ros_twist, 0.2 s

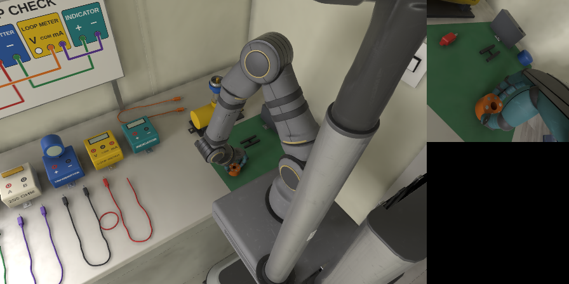R 303 18 25, 1 0 -100, 8 -100 0, 33, tips 13 15 104, 18 61 105, 3 61 106. Base. Camera -177 400 882, 54 -34 -77, -52 -85 0

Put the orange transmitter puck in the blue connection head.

twist: {linear: {x: 0.000, y: 0.002, z: 0.068}, angular: {x: 0.00, y: 0.00, z: 0.00}}
gripper: {position: 0.019}
thumb: {thumb_x: 0.000, thumb_y: 0.000, thumb_z: 0.000}
index: {index_x: -0.001, index_y: -0.005, index_z: -0.001}
middle: {middle_x: 0.000, middle_y: 0.000, middle_z: 0.000}
cmd_vel: {linear: {x: 0.000, y: 0.000}, angular: {z: 0.00}}
